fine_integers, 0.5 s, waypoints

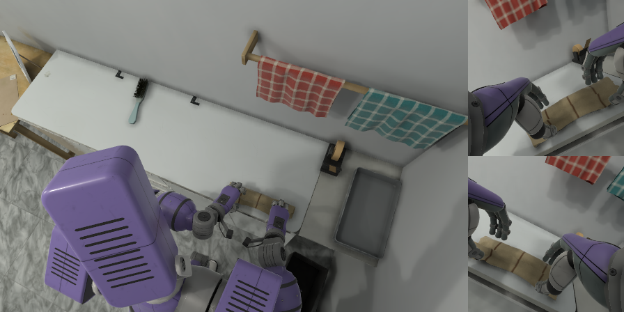R 344 -156 864, 23 18 -96, 97 -2 23, 45, tips 15 17 124, 21 77 126, 4 77 125, -13 77 122. L 347 -27 864, 23 -19 -96, -97 1 -23, 45, tips 15 -17 124, 21 -77 125, 4 -77 125, -13 -77 121. Base. Camera 144 -190 1965, 30 21 -93, 39 -92 -8
34412,-15639,86384,21704,21791,4572,4457,1463,1714,12423,2117,7654,12566,373,7687,12499,-1286,7744,12176,34673,-2749,86424,-21446,22037,-4580,4494,1483,-1687,12435,2092,-7656,12523,394,-7706,12499,-1284,-7718,12134,0,0,0

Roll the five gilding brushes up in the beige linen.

35434,-14430,86721,23557,23198,2780,4442,1477,1735,12417,2114,7660,12564,376,7693,12495,-1283,7750,12173,35670,-3694,86809,-23230,23499,-2749,4505,1492,-1675,12437,2087,-7642,12519,398,-7712,12495,-1238,-7640,12130,1,0,-2
